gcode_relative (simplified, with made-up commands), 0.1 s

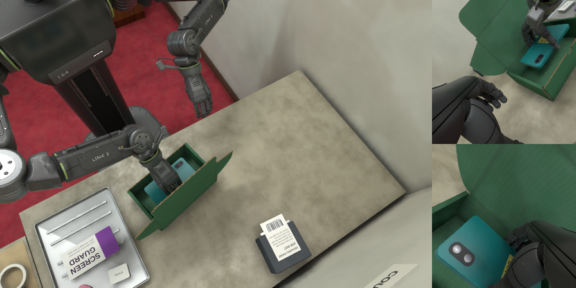R 523 -9 92, 0 0 -100, 100 3 0, 72, tips 12 -4 105, 18 80 106, 3 81 105, -10 81 102, -23 78 91. L 409 190 173, 0 0 -100, -95 30 0, 60, tips 13 -3 105, 18 -76 106, 3 -76 105, -11 -76 102, -23 -75 91. Base. Camera 785 -90 950, -28 29 -92, 67 74 3

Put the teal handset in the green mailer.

T1 G91 G1 X0.0 Y-0.3 Z-16.6 A0.0 B0.0 C0.0 S57.6
